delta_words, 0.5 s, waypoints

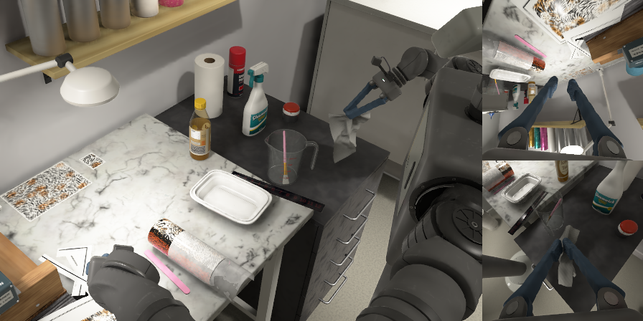R 394 846 1240, -72 68 -15, -21 0 98, 1. L -194 760 563, -26 71 66, -96 -24 -12, 22. Camera 1047, 4 65 76, 100 -6 0

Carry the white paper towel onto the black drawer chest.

R down 33 away 7 ccw 1 close 1
